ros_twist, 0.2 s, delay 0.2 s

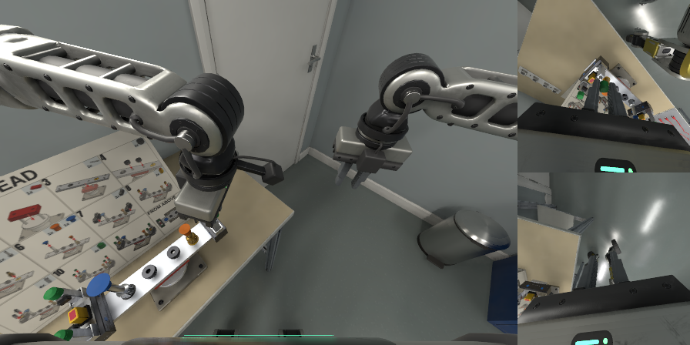R 361 -200 1052, 0 0 -100, -26 -96 0, 24. L 278 86 1062, 5 17 -98, -97 23 -1, 16. Base. Head 0 49. Camera 118 0 1357, 66 0 -75, 0 -100 0

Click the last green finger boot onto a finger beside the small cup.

right_twist: {linear: {x: 0.000, y: 0.000, z: 0.000}, angular: {x: 0.00, y: 0.00, z: 0.00}}
right_gripper: {position: 0.024}
left_twist: {linear: {x: 0.003, y: 0.002, z: -0.004}, angular: {x: 0.00, y: 0.00, z: 0.00}}
left_gripper: {position: 0.000}
cmd_vel: {linear: {x: 0.000, y: 0.000}, angular: {z: 0.00}}
head: {pan: 0.00, tilt: 0.00}
